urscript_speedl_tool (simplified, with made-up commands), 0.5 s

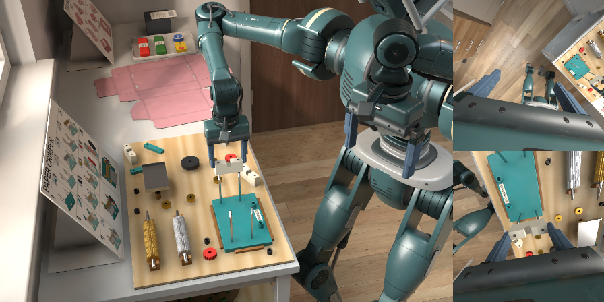R -31 896 1205, 0 100 1, -98 0 -19, 73. L 239 587 789, 0 100 0, -66 0 75, 110. Base. Camera 1065, -2 58 81, 100 4 0

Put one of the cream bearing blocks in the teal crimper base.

right: speedl(in_tool([0.000, 0.000, 0.025, 0.00, 0.00, 0.00]), a=5)
right: rq_move(111)
left: speedl(in_tool([0.000, 0.000, 0.000, 0.00, 0.00, 0.00]), a=5)
left: rq_move(0)
set_base([0.000, 0.000, 0.000])
